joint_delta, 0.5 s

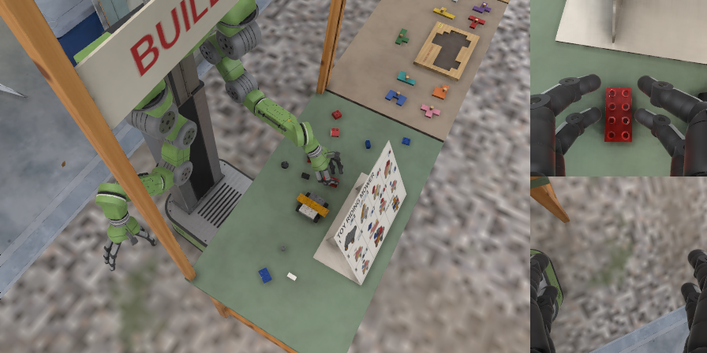R joints 83 -23 31 127 118 162 131, 158 -502 144, 20 -29 -94, -20 -95 24, 126, tips 18 -74 147, 18 74 147, -18 74 147, -18 -74 147. L joints -7 -47 77 65 6 -71 133, 529 194 52, 60 14 -79, 23 -97 0, 34, tips 18 25 146, 18 -25 146, -18 -25 146, -18 25 146. Torso joints 674. Base. Camera 759 -557 1387, -29 39 -87, 80 60 0

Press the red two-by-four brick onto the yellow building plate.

L496512487488488511509492t500495500i500505500m500505500r500496500 B500500500
